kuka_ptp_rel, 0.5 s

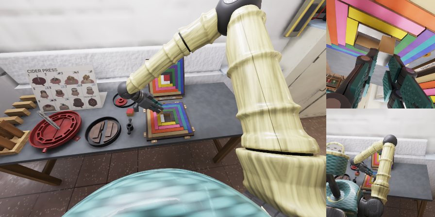R joints 121 9 52 113 -78 -92 -10, 618 -48 827, 11 -66 -74, 99 16 1, 21. Torso joints 498. Base. Camera 129 -11 1346, 68 -9 -73, -13 -99 0

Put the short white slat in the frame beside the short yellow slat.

PTP_REL {A1 -0.29, A2 3.82, A3 -2.49, A4 3.25, A5 1.67, A6 0.87, A7 6.24}
GRIP(13.8)
SET_torso({t1 1.0})
